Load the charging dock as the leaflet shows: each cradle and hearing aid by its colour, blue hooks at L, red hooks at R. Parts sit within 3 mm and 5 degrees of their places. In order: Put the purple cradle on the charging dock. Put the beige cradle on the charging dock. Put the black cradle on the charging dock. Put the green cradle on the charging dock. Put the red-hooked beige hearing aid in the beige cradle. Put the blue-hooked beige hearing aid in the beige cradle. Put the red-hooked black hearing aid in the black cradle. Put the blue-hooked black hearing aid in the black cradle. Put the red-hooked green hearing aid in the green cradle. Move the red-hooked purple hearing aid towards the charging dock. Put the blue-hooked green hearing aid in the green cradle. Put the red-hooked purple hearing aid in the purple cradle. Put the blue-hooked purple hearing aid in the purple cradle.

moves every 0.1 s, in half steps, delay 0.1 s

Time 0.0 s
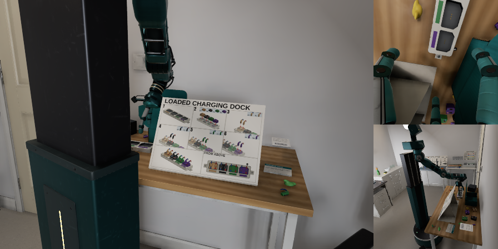C515 R465580528500600500558500581148t500416653i573542653m427542653e475506479

hold
R495500505506498499500t500506500i495497500m505497500
R487498512514496498500t500512500i490494500m510494500
R480494517524494499500i490494500m510494500
R474488520530494500500t500509500i491495500m509495500
R472476520538494501500t500506500i491495500m509495500
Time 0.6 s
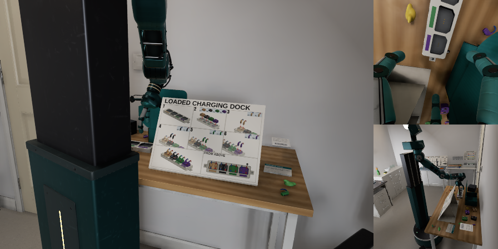C515 R463580531501600510556492582131t500426653i564537653m436537653e473510475

R471460522547492502500t500505500i491495500m509495500
R472438520553490505500t500505500i491495500m509495500
R480416517558490510500t500507500i491495500m509495500
R495394509560486514500t500508500i490495500m510495500
R512380498561482518500t500508500i490494500m510494500
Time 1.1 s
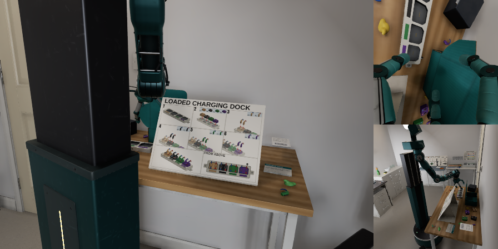C515 R455563538494583555551455573103t500437653i550529653m450529653e471523458

R532380486561478516500t500508500i490494500m510494500
R548386469560476512500t500508500i491495500m509495500
R561394455559472504500t500508500i496497500m504497500
R569402446560472494500t500508500i497498500m503498500
R573414442558472480500
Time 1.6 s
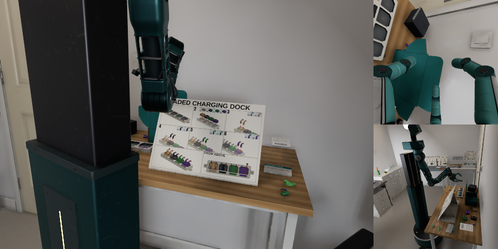C515 R466532531472543586542425551076t500449653i538522653m462522653e478531439

R573428442556472468500t500507499i488493497m512493497
R571446444551474459500t500502500i499499500m501499500
R570464450546476451500t500505499i496498499m504498499
R568478452541478446500t500502500i505503501m495503501
R567490455536478441500
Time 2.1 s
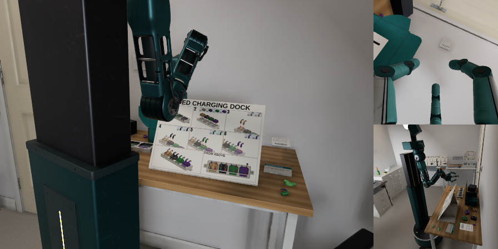C515 R483516516459514590501401516064t500457652i533519652m467519652e481534426

R567500455532480437500
R567510455528482436500
R568520452522484437500
R570526450519486433500
R568530450515488433500
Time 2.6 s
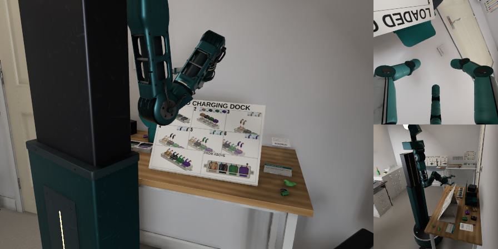C515 R499517505451517586451413490068t500457652i536521652m464521652e481535420

R564534453510490436500
R559534456504492443500
R551530461501494449500
R544526468501496460500
R535522475500498468500
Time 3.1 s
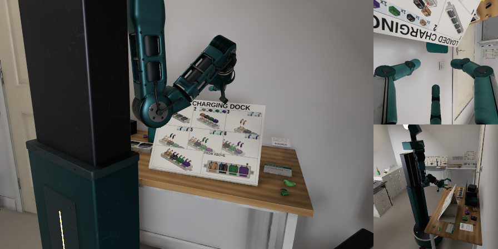C515 R516526491459539583413456478068t500457652i536521652m464521652e477535416

R522514483499498478500
R509506493499500490500
hold
hold
hold
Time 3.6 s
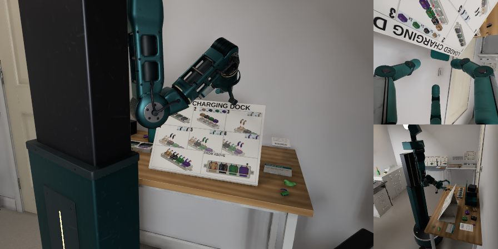C515 R520529488464544582408467477068t500457652i536521652m464521652e475535415

hold
R500494500
R500482500e500482500
R500468500e498464498
R500464500e498458498
R500474500e498472500
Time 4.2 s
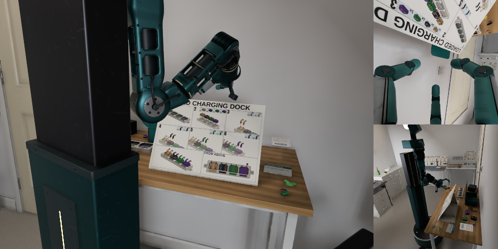C515 R520524488464544582408467477068t500457652i536521652m464521652e475532415

hold
R500498500
hold
hold
hold
B500500506
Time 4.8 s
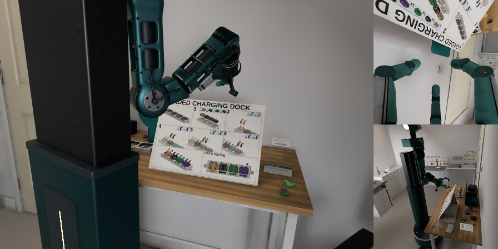C515 R520522488464544582408467477068t500457652i536521652m464521652e475528415

B500500521
B500500540
R498500502 B500500555
R496500502 B500500563
B500500565
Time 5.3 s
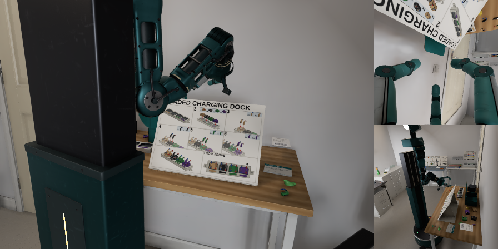C515 R511522493456544578411467468068t500457652i536521652m464521652e473528416

B500500560
B500500549
B500500533
R502500498 B501500514
R504500499 B508500502
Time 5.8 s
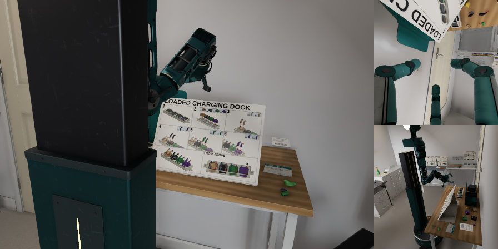C515 R492522501442544568419467452068t500457652i536521652m464521652e470528417

B521500499
B535500500
B547500501
B556500502
B560500503
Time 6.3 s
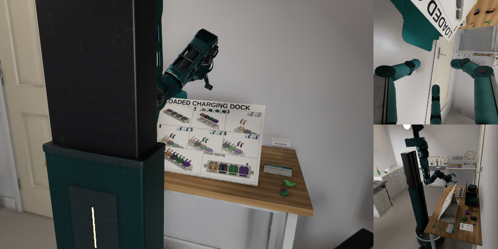C515 R495521512441544568419467451068t500457652i536521652m464521652e474528430

B560500503
B554500503
B545500502
B533500502
B518500501
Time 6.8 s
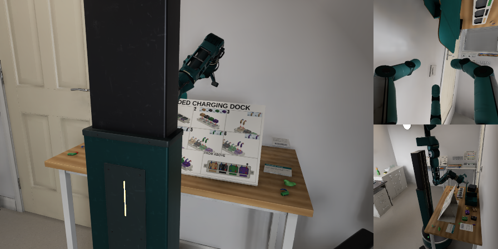C515 R503522542440544567420467450068t500457652i536521652m464521652e483528458

hold
hold
hold
hold
hold
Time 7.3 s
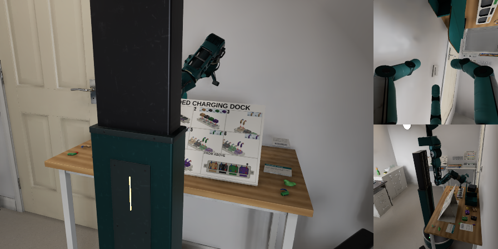C515 R504522545440544567420467450068t500457652i536521652m464521652e484528463

hold
hold
hold
hold
B496500500
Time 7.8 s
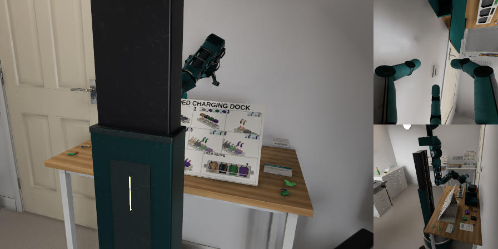C515 R504522546440544567420467450068t500457652i536521652m464521652e484528462

B484500500
B471500500
B467500500
B475500500
hold
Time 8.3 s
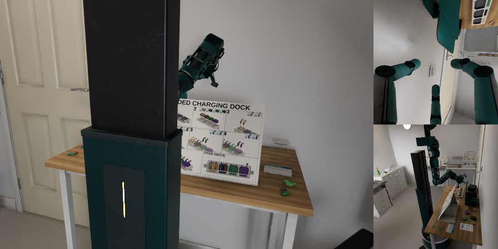C515 R501522538440544567420467450068t500457652i536521652m464521652e481528453

hold
hold
hold
hold
hold
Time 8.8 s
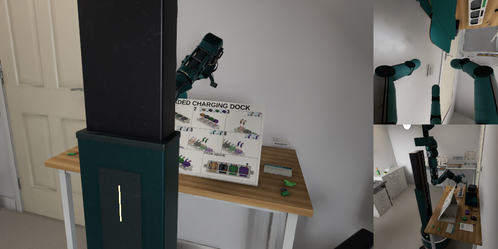C515 R501523536440544567420467450068t500457652i536521652m464521652e480528451

hold
hold
hold
R514516511496502499500
R527528509490504498500
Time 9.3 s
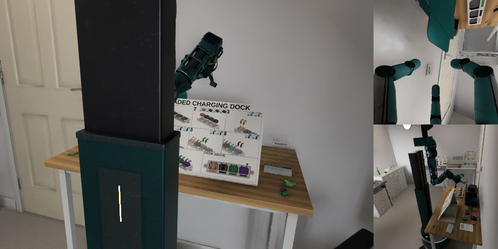C515 R500522534440544567420467450068t500457652i536521652m464521652e480528451

R541540509486506497500
R551550511484506497500
R562564515478508496500
R572574519474508495500
R578582516470510495500
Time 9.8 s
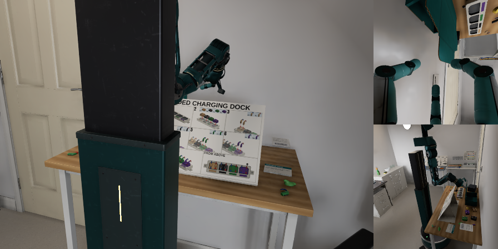C515 R512534537444554563417462459068t500457652i536521652m464521652e486528455

R582584509469510494500
R583584503467512494500
R582582499465512494500
R580580494465512494500
R581578490465512492500
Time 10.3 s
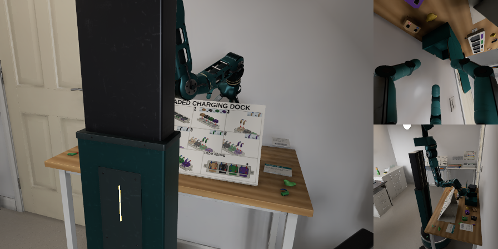C515 R531554539450570551413456476068t500457652i536521652m464521652e498525465

R574568487467510492500
R565558487471510493500
R555548486477510492500
R543538487481508492500
R524522492489504494500
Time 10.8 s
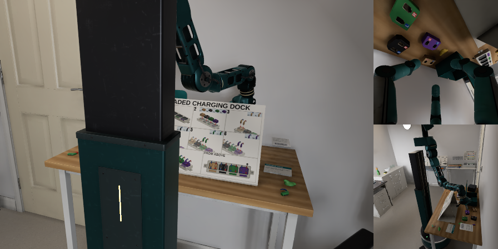C515 R551573535457584533410456497068t500457652i536521652m464521652e509519474

hold
hold
hold
R488514508491508496500
R476532518481514494500
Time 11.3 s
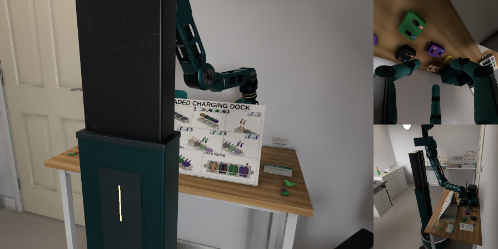C515 R555577533461588528409459502068t500457652i536521652m464521652e511518475

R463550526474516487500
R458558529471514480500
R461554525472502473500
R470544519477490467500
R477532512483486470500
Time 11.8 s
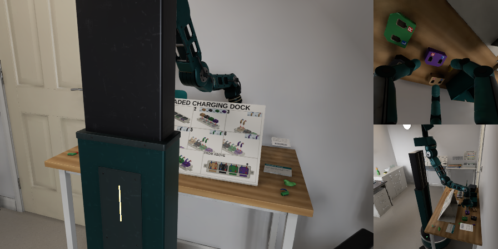C515 R547590539476596511405474519068t500457652i536521652m464521652e505517484

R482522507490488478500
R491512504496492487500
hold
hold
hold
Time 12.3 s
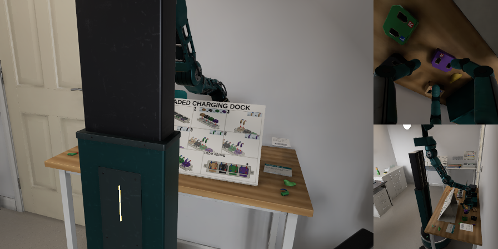C515 R544595541492600501401492512068t500457652i536521652m464521652e500517487

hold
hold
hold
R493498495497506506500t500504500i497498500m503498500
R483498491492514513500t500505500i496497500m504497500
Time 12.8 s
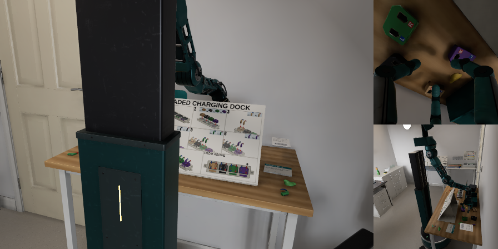C515 R544595541492600501401492512068t500457652i536521652m464521652e500517487

R478496488489520518500
R473494483488524522500t500505500i496497500m504497500
R465494477488528522500t500505500i496497500m504497500
R460496474489528518500t500505500i496497500m504497500
R460498474492522511500t500505500i496497500m504497500
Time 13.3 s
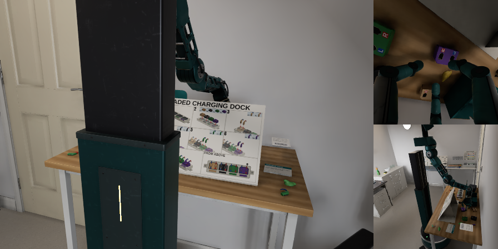C515 R538594537477597496406479529056t500464652i532518652m468518652e503514490

R463500479493516505500t500505500i496497500m504497500
R478500488496510501500t500505500i496498500m504498500
Rt500505500i496497500m504498500
Rt500505500i496497500m504497500
Rt500505500i496497500m504498500
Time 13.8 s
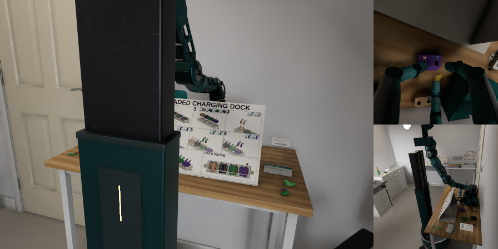C515 R530594532470595495414476545042t500471652i526515652m474515652e501516488

Rt500505500i496497500m504497500
Rt500505500i496497500m504497500
Rt500505500i496497500m504497500
Rt500505500i496497500m504497500
Rt500505500i496497500m504497500
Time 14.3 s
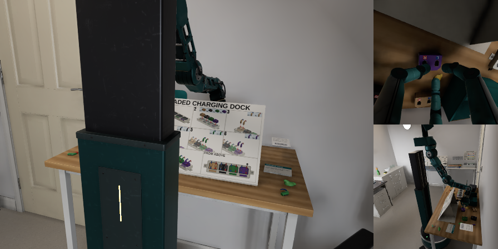C515 R530594532470595494414476545028t500479652i520511653m480511653e501516488

Rt500505500i495497500m505497500
Rt500505500i495497500m505497500
Rt500505500i495497500m505497500
Rt500505500i495497500m505497500
Rt500505500i495497500m505497500
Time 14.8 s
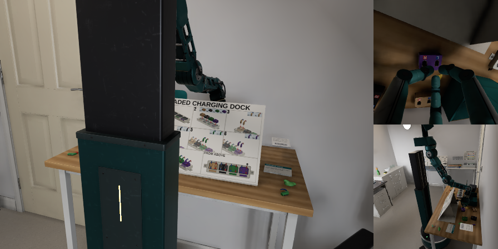C515 R530594532470595494414476545011t500488652i512507653m487507653e501516488

Rt500505500i495497500m505497500
Rt500505500i495497500m505497500
Rt500501500i497499499m503499499
Rt500505498i494496497m506496497
Ri493496496m507496496
hold
Rt500505498
hold
